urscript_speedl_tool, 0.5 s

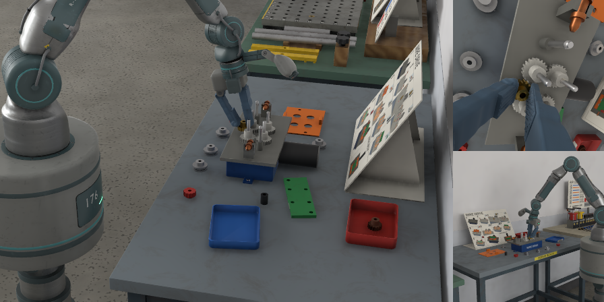R 68 835 1765, 25 97 -5, 94 -26 -21, 17. Base. Camera 941, 1 46 89, 100 -2 0

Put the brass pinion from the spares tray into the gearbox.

speedl(in_tool([0.000, -0.006, 0.022, 0.00, 0.00, 0.00]), a=5)
rq_move(255)
set_base([0.000, 0.000, 0.000])
